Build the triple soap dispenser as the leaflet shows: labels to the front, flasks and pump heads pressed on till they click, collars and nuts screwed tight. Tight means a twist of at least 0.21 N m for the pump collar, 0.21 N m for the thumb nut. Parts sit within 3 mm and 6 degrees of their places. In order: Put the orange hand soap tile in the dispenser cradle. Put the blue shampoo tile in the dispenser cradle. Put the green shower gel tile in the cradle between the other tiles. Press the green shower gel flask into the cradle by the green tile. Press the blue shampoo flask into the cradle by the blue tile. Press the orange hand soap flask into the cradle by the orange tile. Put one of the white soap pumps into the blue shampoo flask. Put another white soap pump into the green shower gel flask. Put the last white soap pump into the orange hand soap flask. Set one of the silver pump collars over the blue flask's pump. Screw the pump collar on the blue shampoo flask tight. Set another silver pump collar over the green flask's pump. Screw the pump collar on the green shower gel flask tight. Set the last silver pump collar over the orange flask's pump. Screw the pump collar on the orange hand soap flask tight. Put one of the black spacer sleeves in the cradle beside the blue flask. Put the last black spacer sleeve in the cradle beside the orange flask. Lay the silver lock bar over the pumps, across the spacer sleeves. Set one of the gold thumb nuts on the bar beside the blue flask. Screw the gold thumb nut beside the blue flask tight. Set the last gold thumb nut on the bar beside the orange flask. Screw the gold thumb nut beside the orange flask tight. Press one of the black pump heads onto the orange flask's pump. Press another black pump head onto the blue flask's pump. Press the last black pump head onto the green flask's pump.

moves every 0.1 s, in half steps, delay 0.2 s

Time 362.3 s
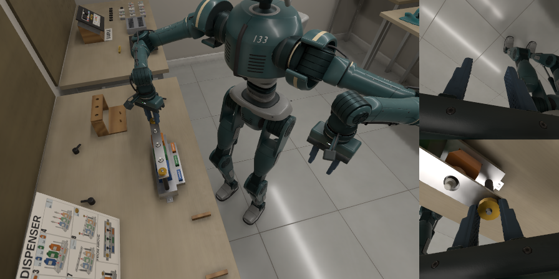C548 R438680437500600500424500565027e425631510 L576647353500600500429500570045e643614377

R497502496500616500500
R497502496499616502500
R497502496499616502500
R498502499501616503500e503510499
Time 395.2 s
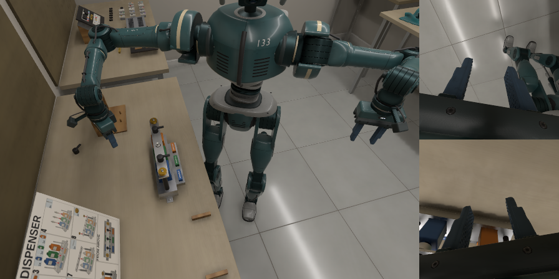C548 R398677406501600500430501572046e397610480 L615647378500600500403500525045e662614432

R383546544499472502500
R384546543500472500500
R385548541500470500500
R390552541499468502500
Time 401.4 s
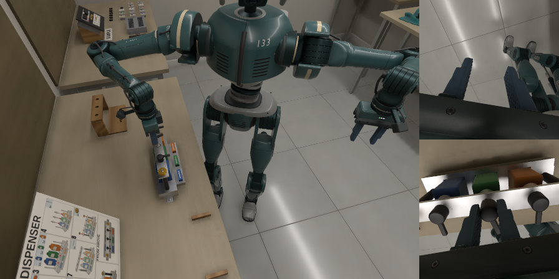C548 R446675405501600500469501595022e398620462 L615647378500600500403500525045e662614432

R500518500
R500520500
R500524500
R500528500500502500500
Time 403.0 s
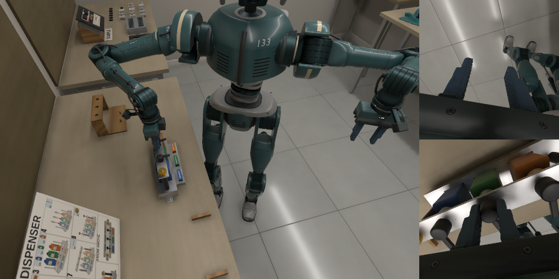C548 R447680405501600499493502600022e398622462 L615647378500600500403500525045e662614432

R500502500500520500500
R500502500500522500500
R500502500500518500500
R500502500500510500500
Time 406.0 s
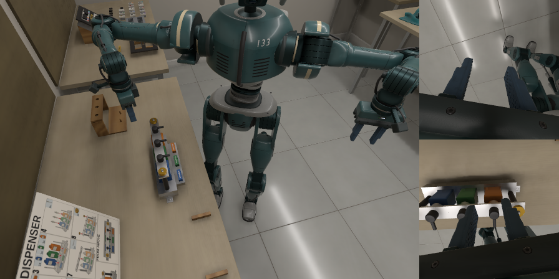C548 R423652420500600499447501585034e400602492 L615647378500600500403500525045e662614432

R478478538502470501500
R491490520
R499498506500496500500
R500500500
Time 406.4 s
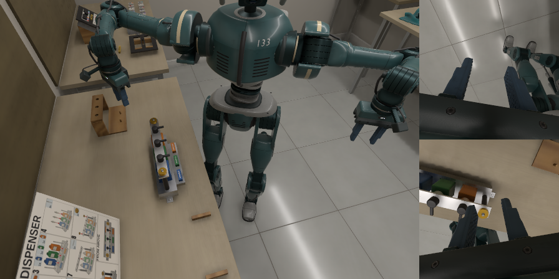C548 R417646429500600500429500570034e404598502 L615647378500600500403500525045e662614432

hold
hold
hold
hold
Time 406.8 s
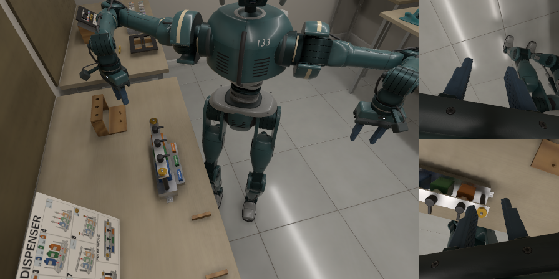C548 R417646429500600500429500570034e404598503 L615647378500600500403500525045e662614432

hold
hold
hold
hold
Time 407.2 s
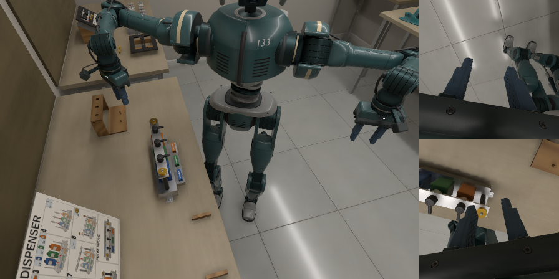C548 R417646429500600500429500570034e404598503 L615647378500600500403500525045e662614432

done
